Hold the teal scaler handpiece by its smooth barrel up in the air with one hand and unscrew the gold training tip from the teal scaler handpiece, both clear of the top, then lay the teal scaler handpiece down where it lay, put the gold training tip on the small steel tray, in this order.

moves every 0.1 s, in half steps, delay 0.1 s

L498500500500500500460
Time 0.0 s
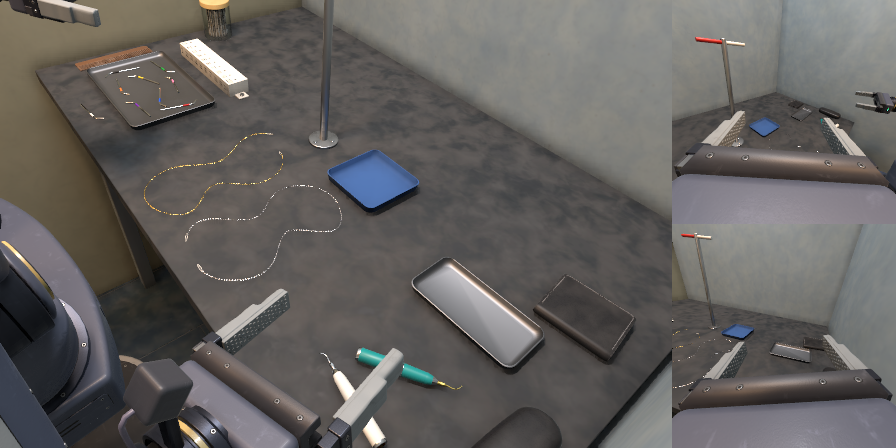C545 R503588302563509577577480440110e444513284 L429567414597509477477498403110e325512389

R498500500 L506504494500500502460
R498498500 L519510482502500506460
L535520465505502510500
L550530450505502514460
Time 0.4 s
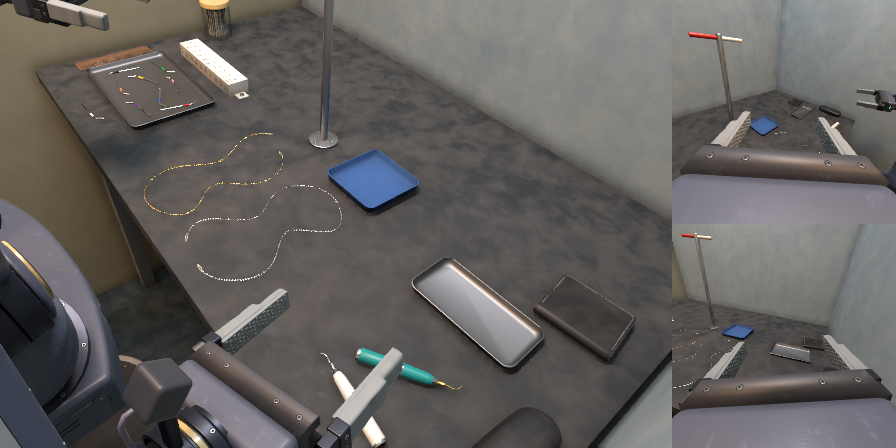C545 R503588302563509577577480440110e444513284 L432568411597512477477499403087e325512390

L563538439505502518460
L571544430508504521472
L575546428508504521500
L575544430508504521500
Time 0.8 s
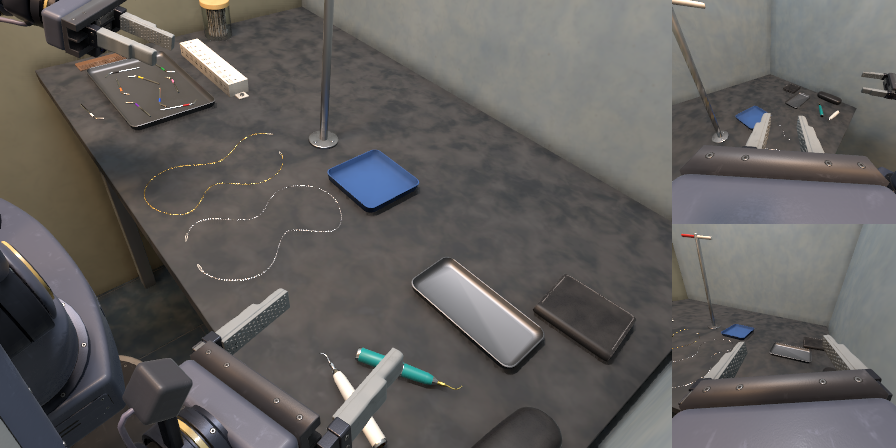C545 R503588302563509577577480440110e444513284 L447577397593527475474500403038e331512397

L575544428508504521500
L574546426508504521500
L574546426508504521500
L574546426508504521500
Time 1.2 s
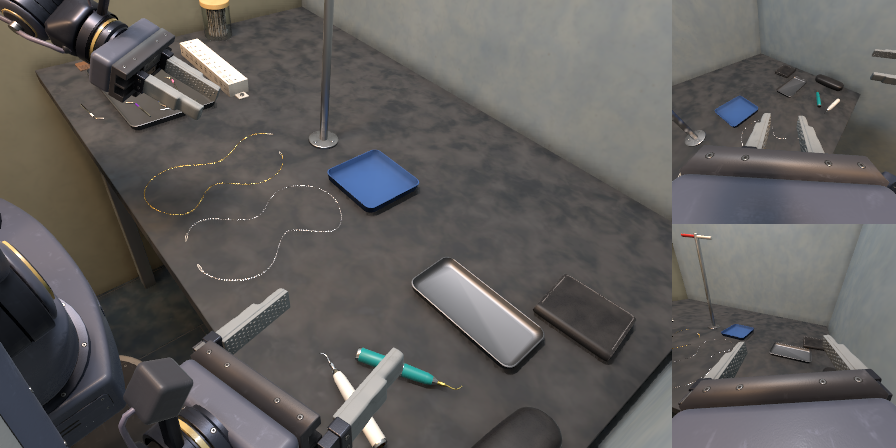C545 R503588302563509577577480440110e444513284 L463587381587543474471501404038e349512405

L574546424508504523500
L572544426508504521500
L574544426508504521500
L573542430508504521500
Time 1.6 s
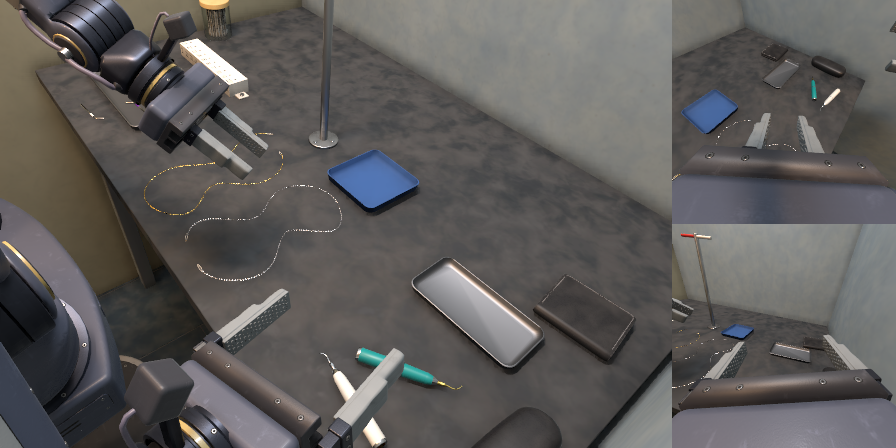C545 R503588302563509577577480440110e444513284 L480598365577558475467502405038e373514398

L573542432508504521500
L573542430508504519500
L573542428508506519500
L571542430506506520500
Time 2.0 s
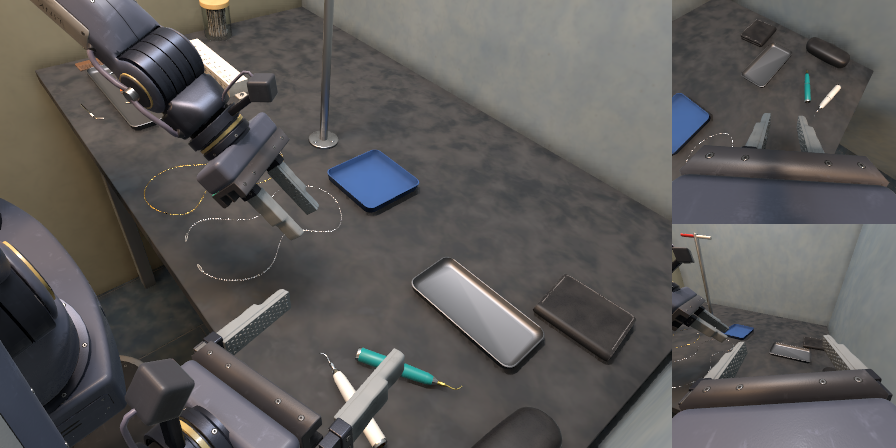C545 R503588302563509577577480440110e444513284 L496607349566572476464502407038e395521391

L571544432506504520500
L569548432506504520500e592592469
L565548435505504516500e583596463
L562546445503502510500e566590451
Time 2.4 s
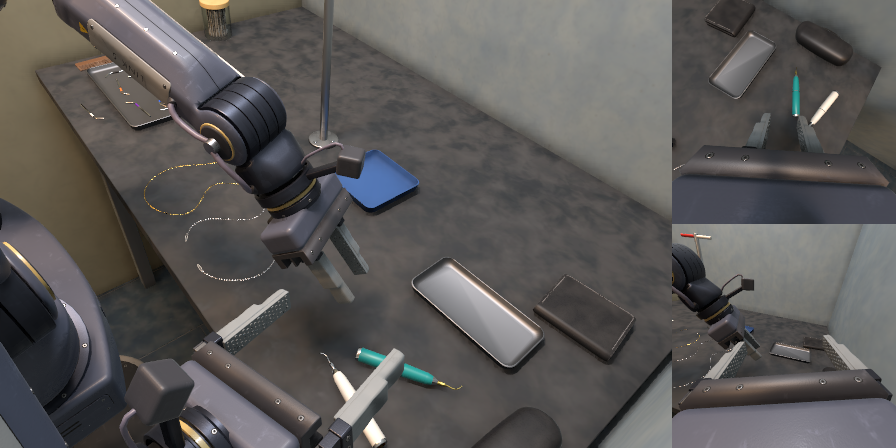C545 R503588302563509577577480440110e443513284 L512618333552582477460500408038e415538385

L550536452
L535528465502500500500
L521512482
L507502493
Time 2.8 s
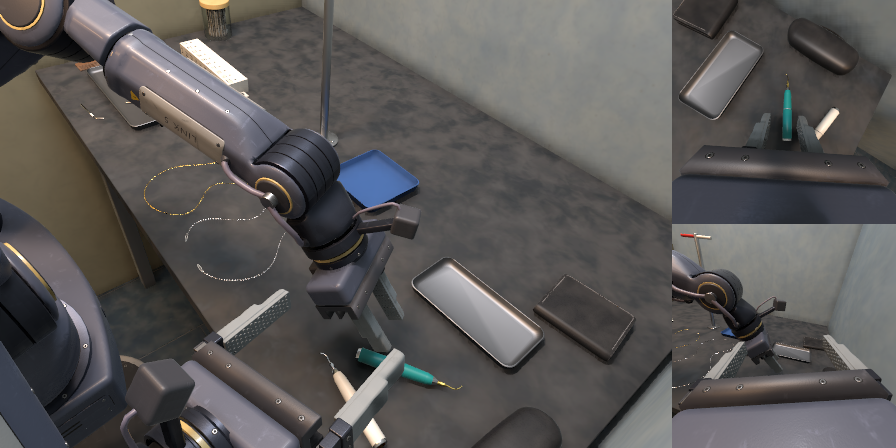C545 R503588302563509577577480440110e443513284 L521626324549584478459500409038e426555375

hold
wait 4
L496498500
L496496500
L496496500
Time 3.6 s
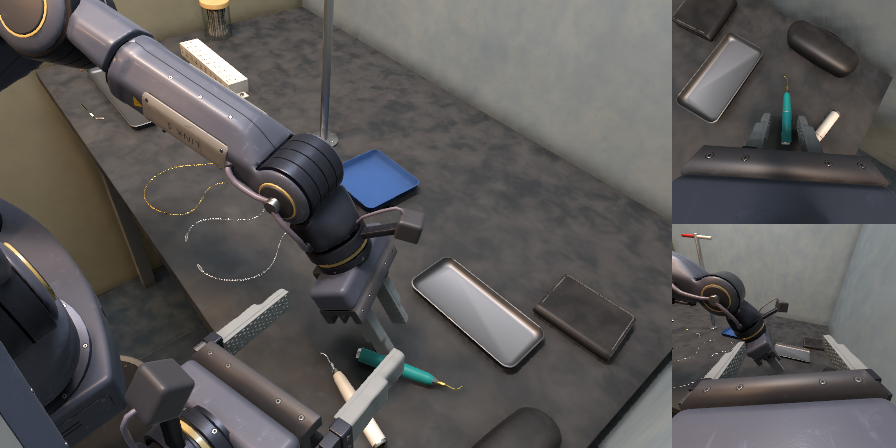C545 R503588302563509577577480440110e443513284 L522626324550584478459500409038e427556374

hold
hold
L498500500
L494516496498498500500
L492536495498494500500
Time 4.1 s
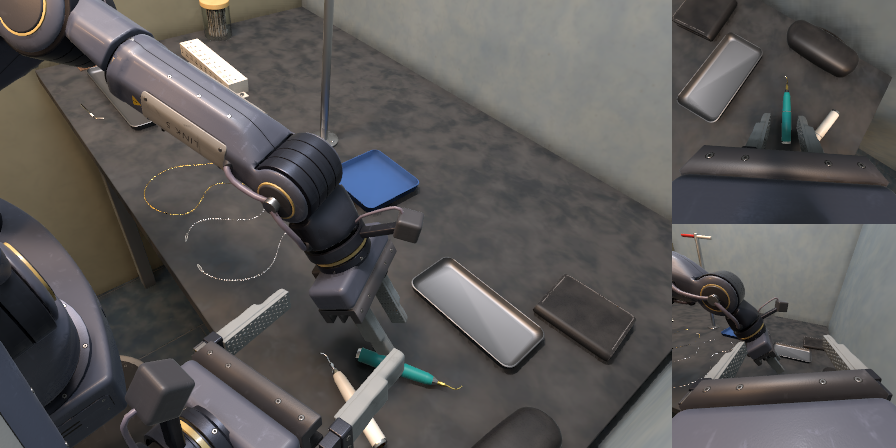C545 R503588302563509577577480440110e443513284 L522626324550584478459500409038e427556374

L491550493500492498500
L491556493500492498500
L494544496
L496528498500498500462
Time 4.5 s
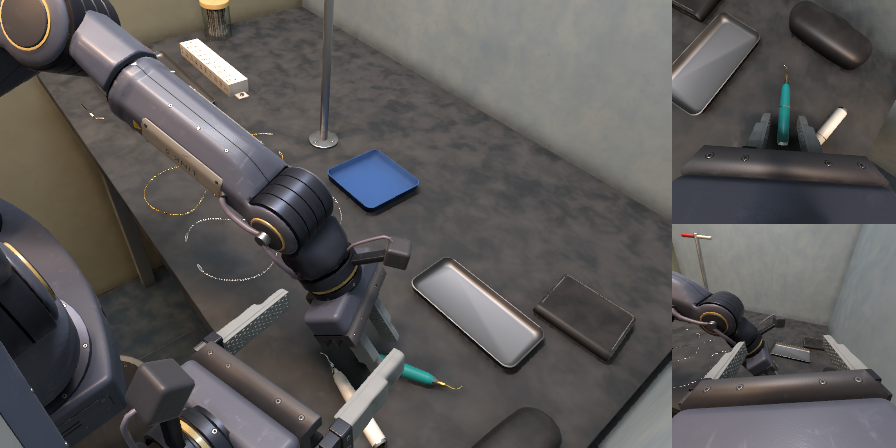C545 R503588302563509577577480440110e443513284 L521636322551584480464500407038e428558372

L496512500
hold
hold
L498498500
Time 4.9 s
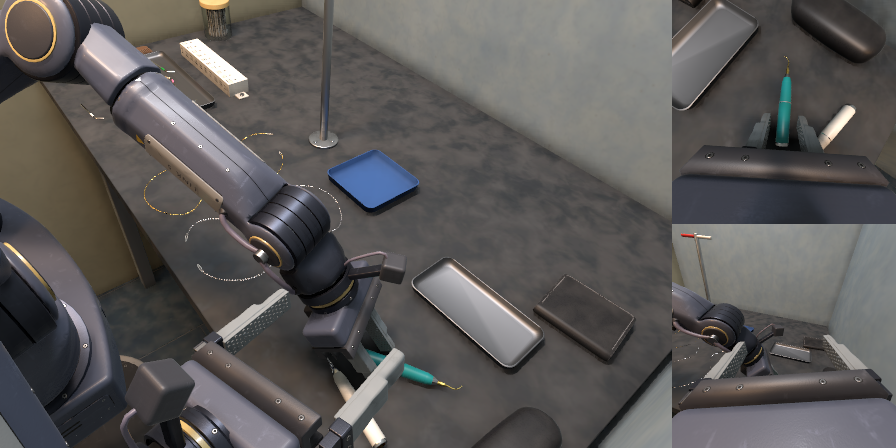C545 R503588302563509577577480440110e443513284 L520640322551584481465500406034e428560371

hold
hold
hold
L498480500
L498458500
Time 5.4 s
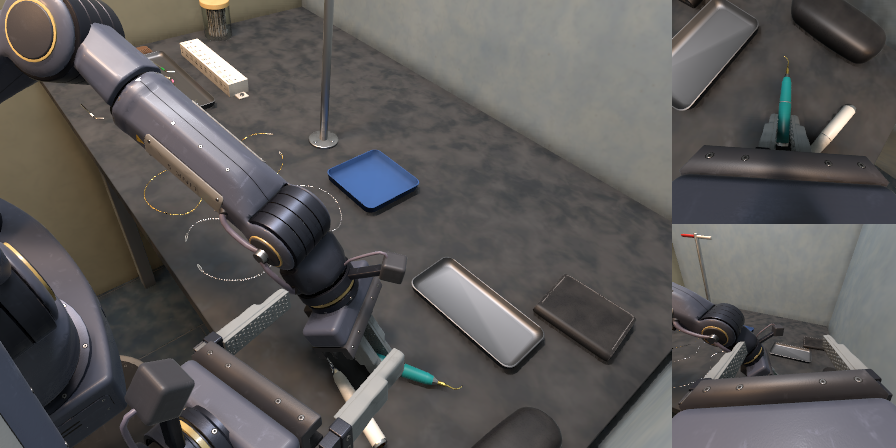C545 R503588302563509577577480440110e443513284 L520640322551584481465500406017e429560371

L498428500
L494410504500502498500e481456508
L484398521502504496500
L469404541502504494500
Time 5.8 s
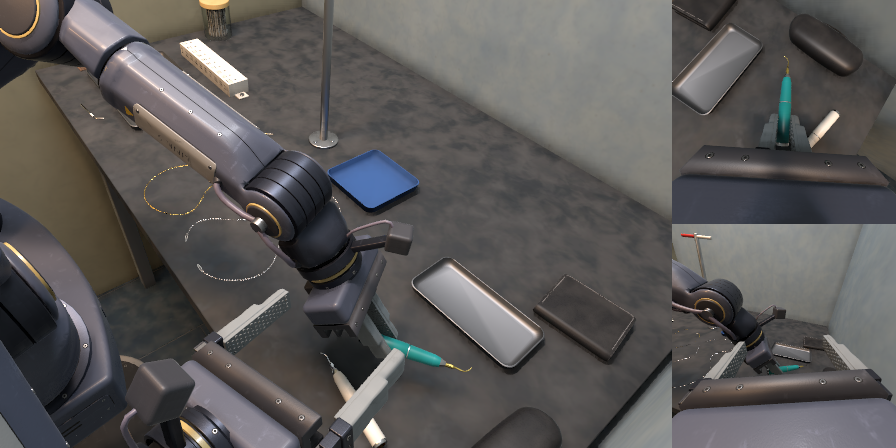C545 R503588302563509577577480440110e443512284 L520626323552583480465500407017e426553373

L453428564501506492500
R496498504500498500460 L440456583501506492500
R494498521502492506460 L435476591503506492500
R491498541503484514460 L431482596503506492500e431446570
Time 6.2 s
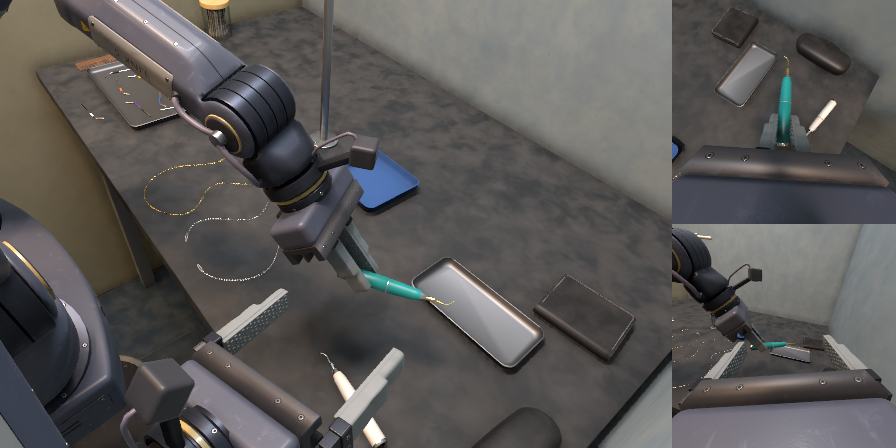C545 R503588303562509578578480440110e444512284 L511611336556580479461503408017e415538386

R486498571504472524460 L431486594501506492500
R480498598507462532460 L429486596501506492500
R477498614505458538460 L431486594503504492500
R475498618502454544460 L433486594503504492500
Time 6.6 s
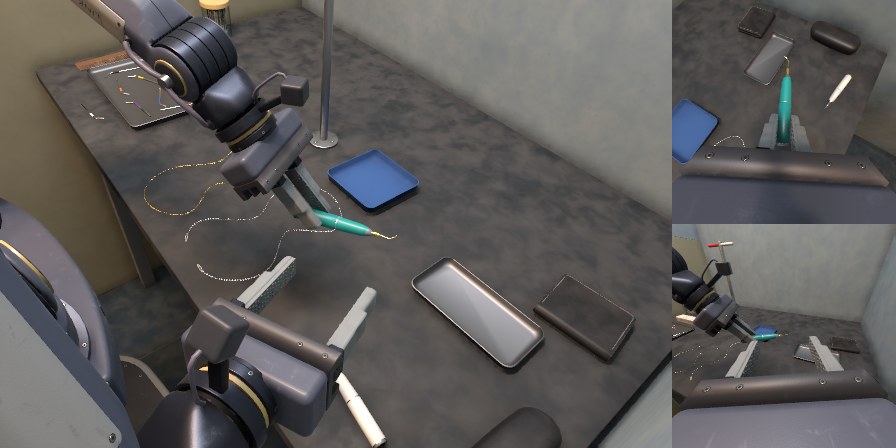C545 R501588317543515589590496457069e441511285 L497608357560577478457508410017e399527402

R473498618498454544470 L433486594503506492500
R473498618496456544500 L433486594503506492500
R473496620492454547500 L431484596503506490500
R473496618490454547500 L431484596503506490500e403512566
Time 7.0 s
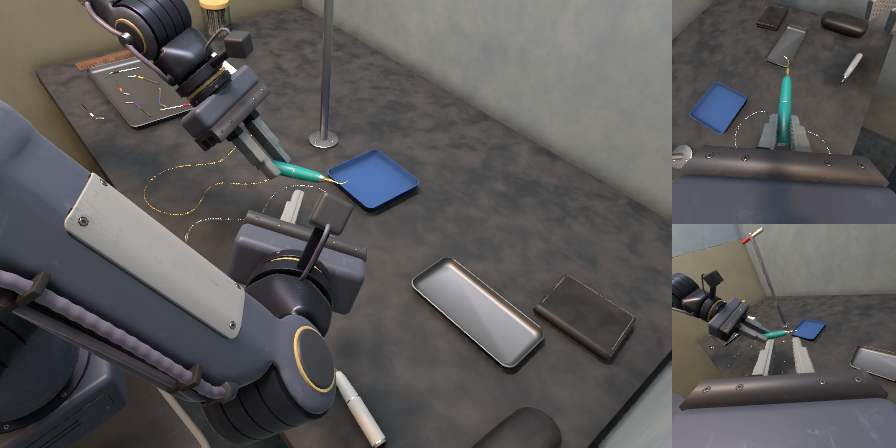C545 R496588344505523597596527489024e444513284 L483605377564573478455513412017e381524417

R475496612485458543500 L433486594501504492500e402520560
R475494614481456544500 L431486596503504492500
R475494614479456542500 L431484596503506492500
R475496612475458540500 L433486594503506492500
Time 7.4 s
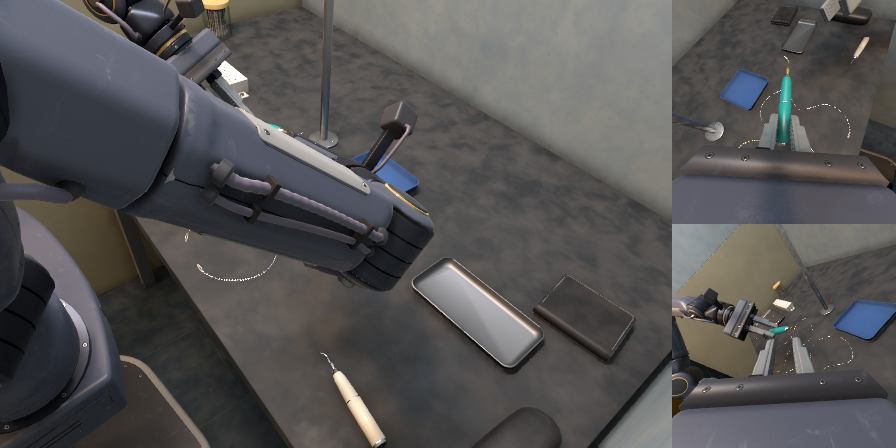C545 R491587369463528589580559515024e462520285 L468602398569569477453518414017e359528430

R473496611471458540500 L437486589501504490500e400562552
R466498605471460536500 L444486581501504492500e408576553
R455506594476468526500 L457488564502504494500
R444510581483478517500 L469492545502502496500
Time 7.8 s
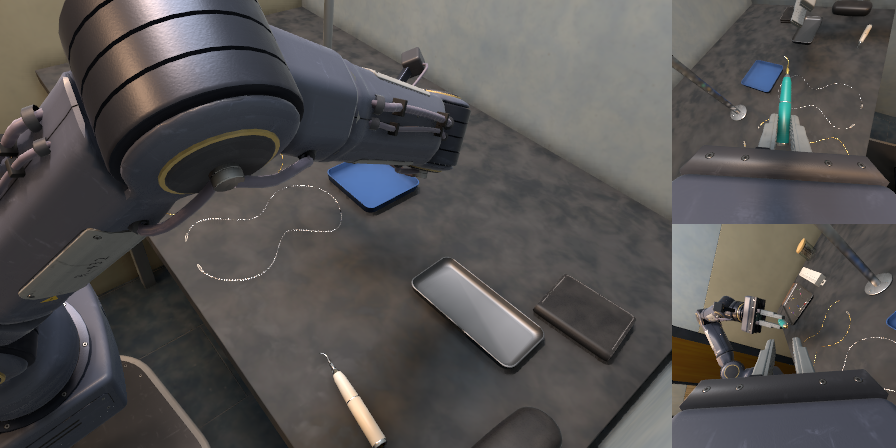C545 R485587393429527565552582522024e483533302 L455599417572565476451523416017e337540441

R450510552491490509500 L485494519
R462510529 L496496504500500498500
R479506510
hold
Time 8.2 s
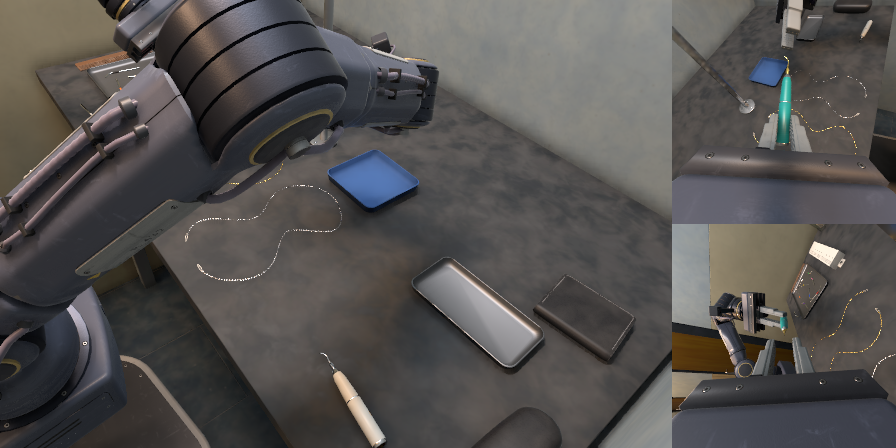C545 R475589406420526554543588520024e487538314 L451598423573564476451525417017e331545443

hold
hold
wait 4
R498498496 L500500496
hold
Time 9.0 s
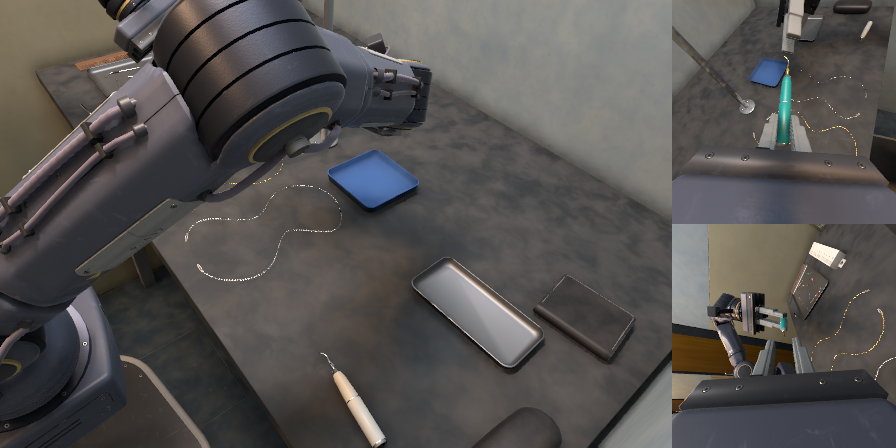C545 R474589407421526555543588520024e487537314 L451598423573564476451525417017e331545444

L500498498
hold
R498498500
R489502507500498502500
R477506516
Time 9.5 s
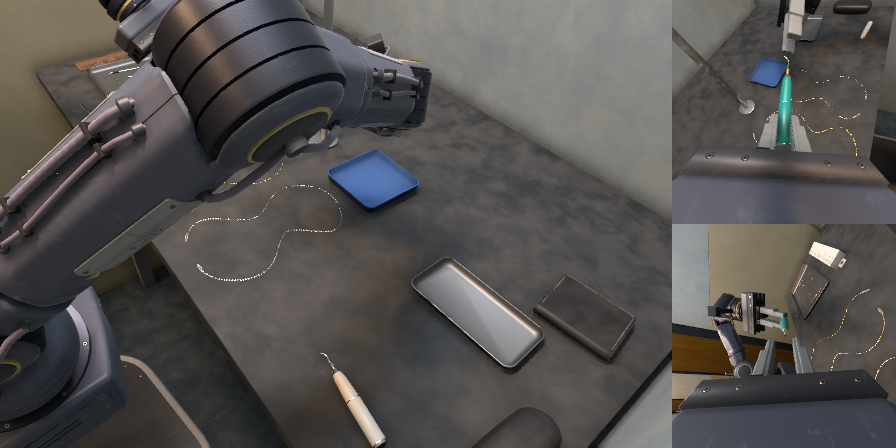C545 R474589407421526555543588520024e486537314 L451598423573564476451525417017e332545444

R468508523
R466508521502500502500e505508510
R473506516e507510507 L498498498
R481506510500500500475
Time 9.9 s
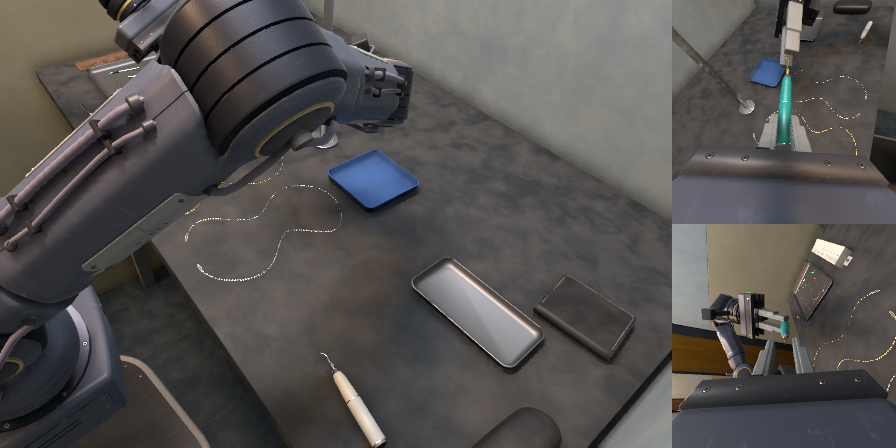C545 R468591411420525554541589521024e487539316 L451598423573564476451525417017e332545444

R488500505
hold
hold
hold
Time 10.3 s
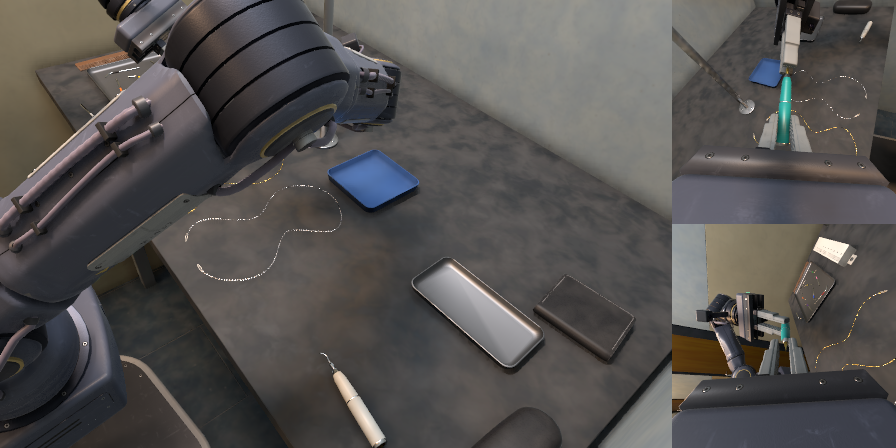C545 R466592413420525554541589521007e487539317 L451598423573564476451525417017e332545444

R498498498
R498498498508498495500
R500498498540488475500
R500498498574476450500
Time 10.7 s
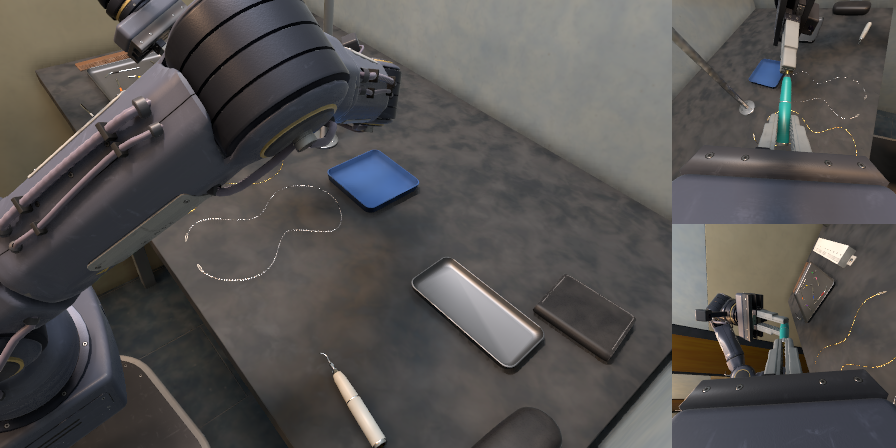C545 R466592413420525554543588523003e487539317 L451598423573563475451525417017e331546444

R500498498590472441500
R500498496595470438500
R500498498593472438500e522528480
R500498498593472438500
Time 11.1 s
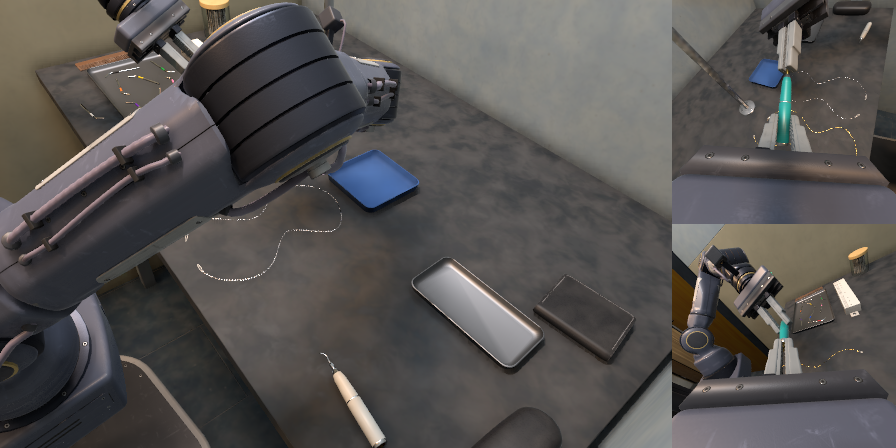C545 R466592413420525554559533573003e491543314 L451598423573563476451525417017e331546444

R500498498595470436500
R500498498591472439500
R500498498594472440500
R500498496595470438500e525544482
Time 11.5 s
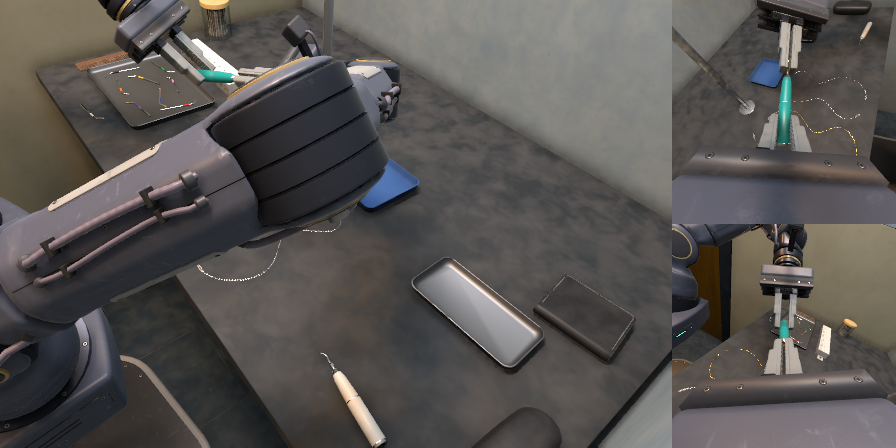C545 R466592413420525554538452579003e495548310 L451598423573563476451525416017e331546444

R502498498593470438500
R502496498595470436500
R502496498593472438500
R500498498595472438500
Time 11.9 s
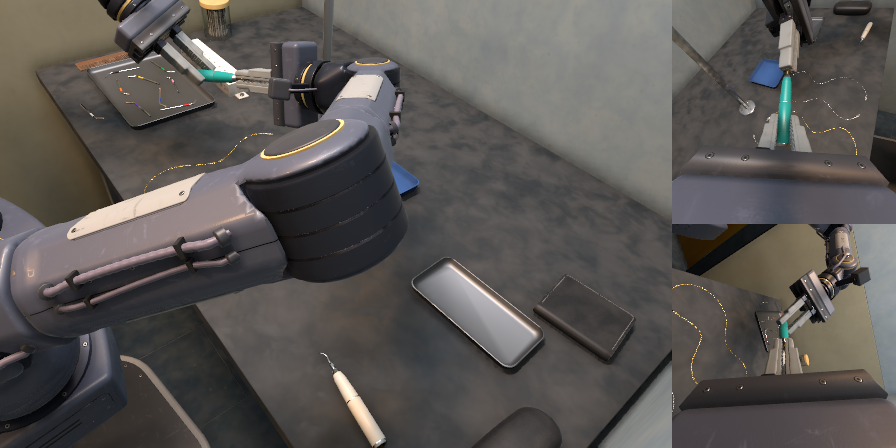C545 R466592413420525554489405528003e499557306 L451598423573563476451525416017e331546444

R502498498593472438500e521556486
R502498498593472436500
R502498498595472438500
R502498498593470438500
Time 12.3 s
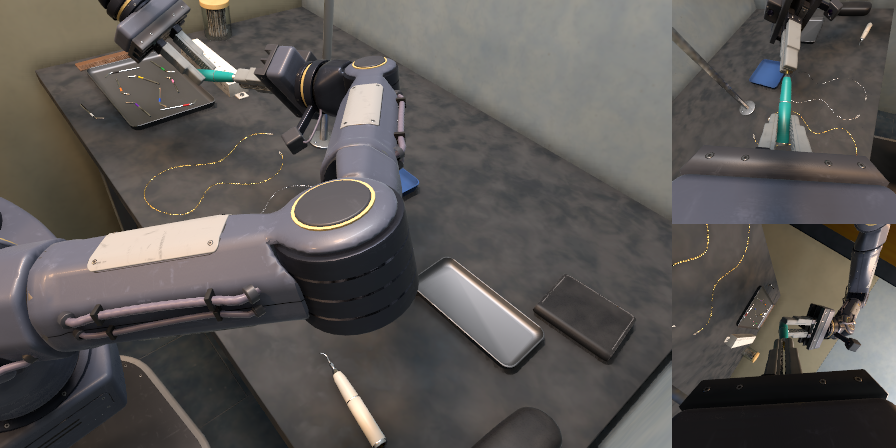C545 R466592413420525554448427457003e503568303 L451598423574563476451525416017e331546444

R502496498595470436500
R502496496595472436500
R502498496595472438500
R502498498592472441500e507572507
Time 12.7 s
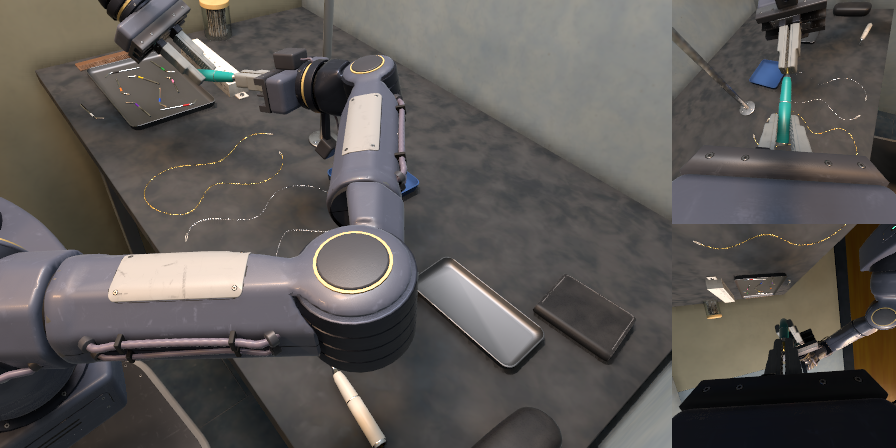C545 R466592413420525554445503417003e506580302 L451598423574563476451525416017e331546444

R502498498591470439500 Le502500500
R502498496593470438500
R502498496595470438500
R502496496588474443500
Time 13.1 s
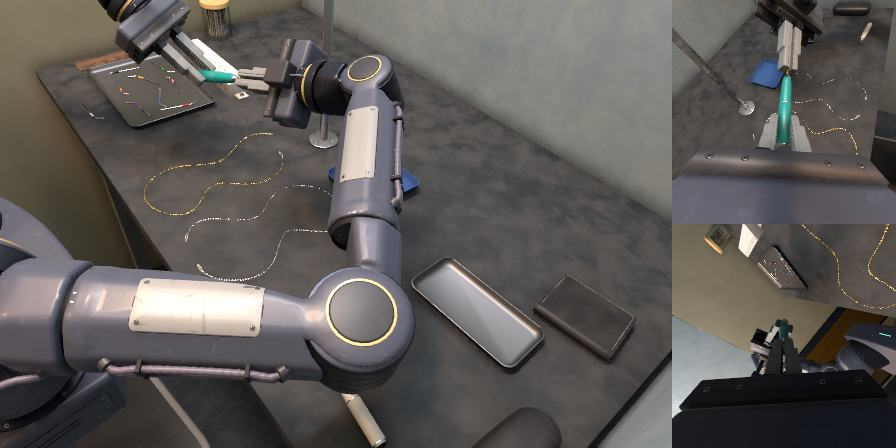C545 R466592412420525554481575437003e507595305 L452598423574563476451525416017e332546444

R502498498555484463500
R502498498521494486500
hold
hold
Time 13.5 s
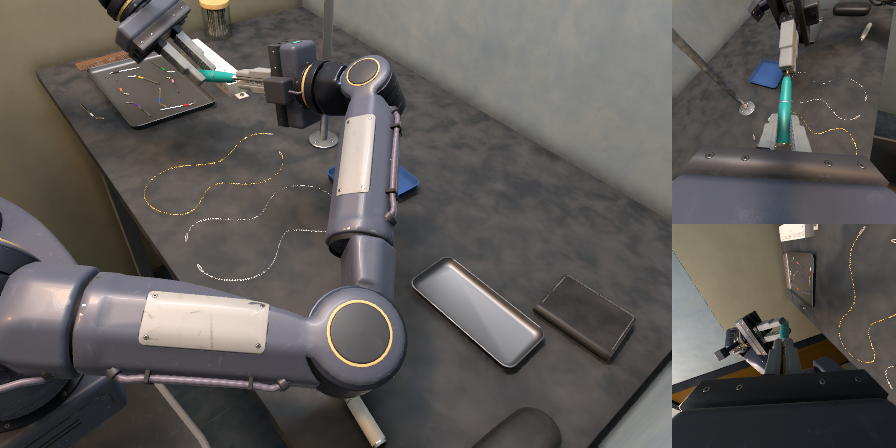C545 R466592413420525554512596474003e506602306 L452598423574563476451525416017e332546444

R502498496498500502521
hold
hold
hold
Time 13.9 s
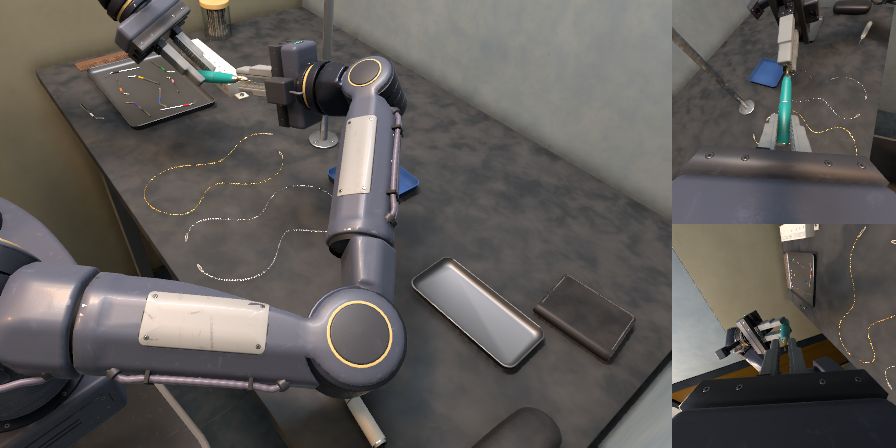C545 R467592412420525554512596474019e506602306 L451598423573564476451525417017e332546444

R496498498492502505500
R496498500460512525500
R496500500424524550500
R496500498407528564500
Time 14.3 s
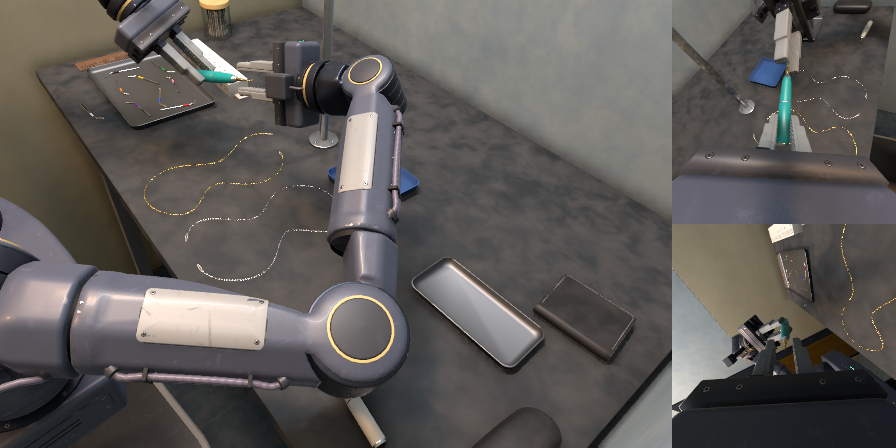C545 R466592412420525554497589454024e506600306 L451598423573564476451525417017e331545444

R498498498405530564500
R498498500407530562500
R496498500405530564500
R496500498405530564500
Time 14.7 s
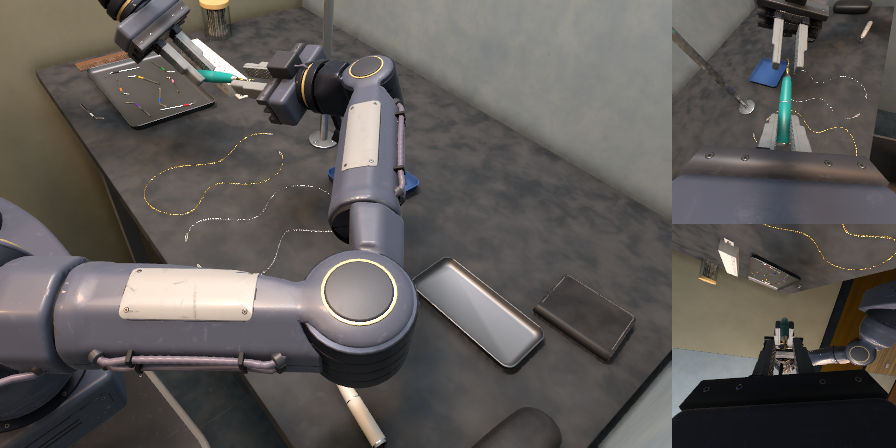C545 R466592413420525554451525416024e507586303 L451598423573564476451525417017e332545444

R498500498407528564500
R498498498405528566500
R498498500405530564500e489448507
R496498500405530562500
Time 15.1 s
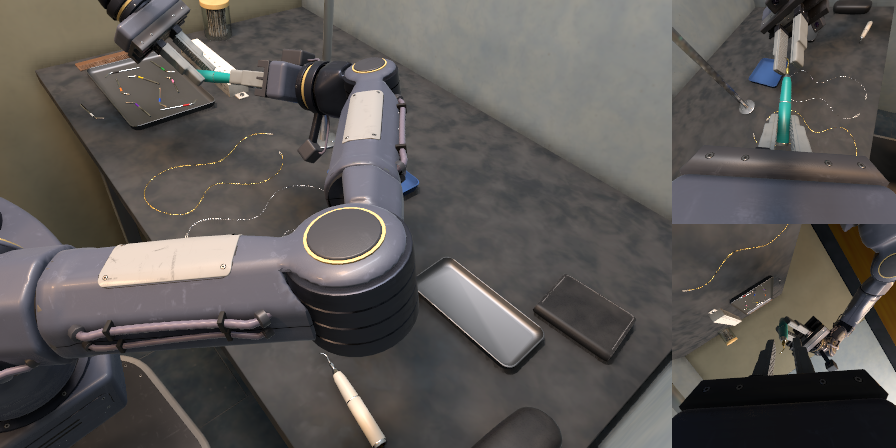C545 R466592413420524554443442441024e505573303 L451598423573564476451525417017e332545444

R496500498405528564500
R496500498405528564500
R498500500405530564500
R498498500403530564500
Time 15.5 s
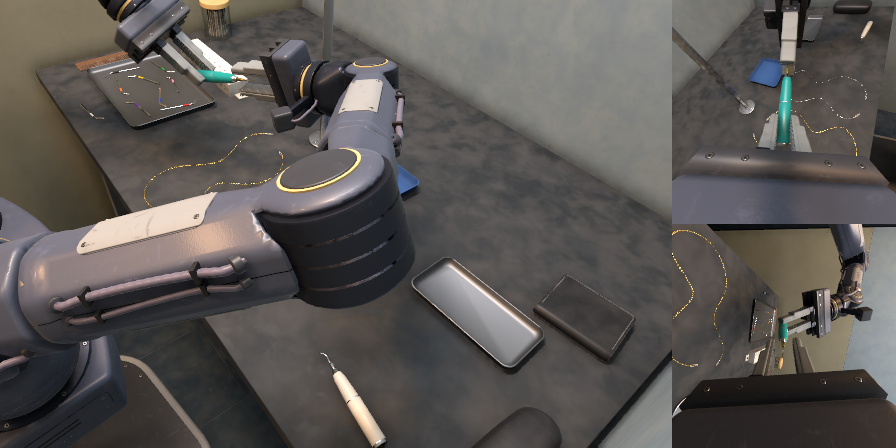C545 R466592413420525554477403510024e501561305 L451598423573564476451525417017e332545444

R498498498405530564500
R498498498405530564500e481466516
R498498498405530564500
R500500498405530564500
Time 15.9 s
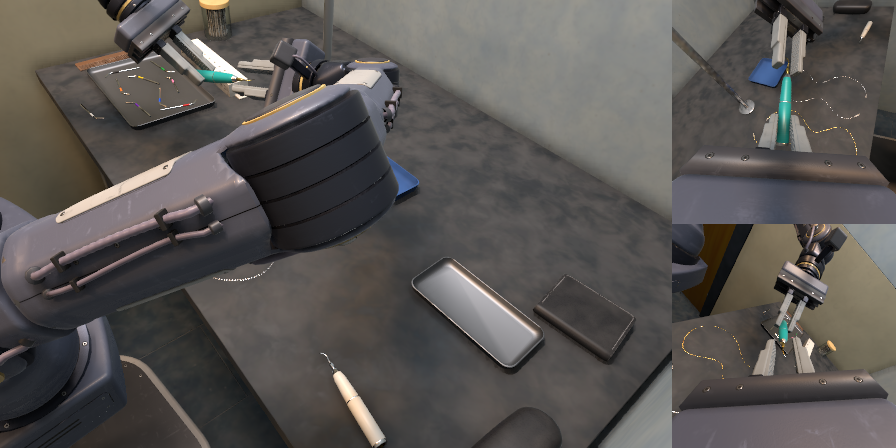C545 R466592413420525554529437572024e496551308 L451598423573564476451525417017e332545444

R498498498407528564500
R498498498407528564500
R498498498405530564500
R498500498405530562500e483480517
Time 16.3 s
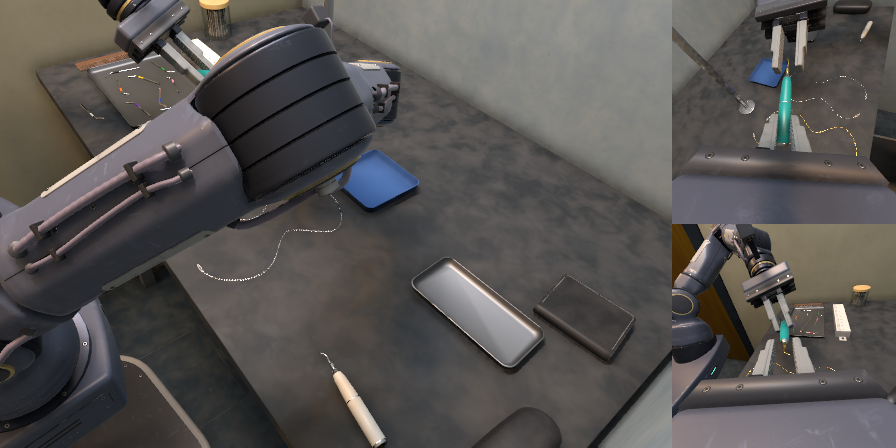C545 R466592413420524554559518579024e492544313 L451598423573564476451525417017e332545444

R498500498407528562500
R500498498405530564500
R500498500403530564500
R498498498405530564500
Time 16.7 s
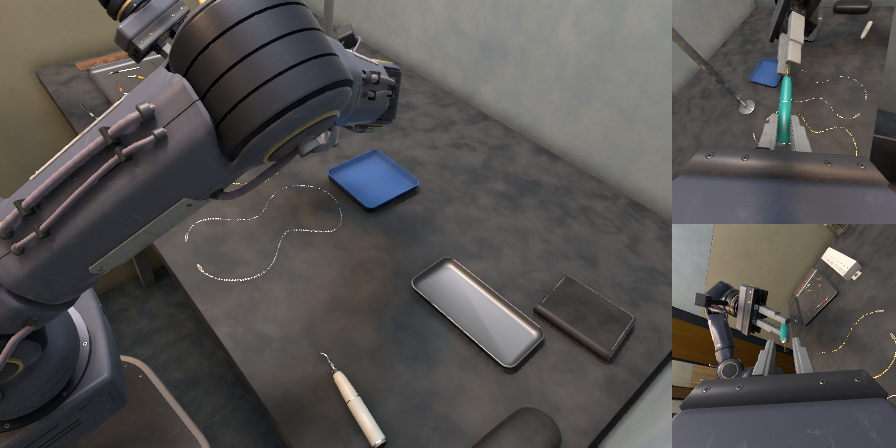C545 R466592413420525554545585527024e488539317 L451598423573564476451525417017e332545444

R498500498410528559476
R498500498445516537500
hold
hold
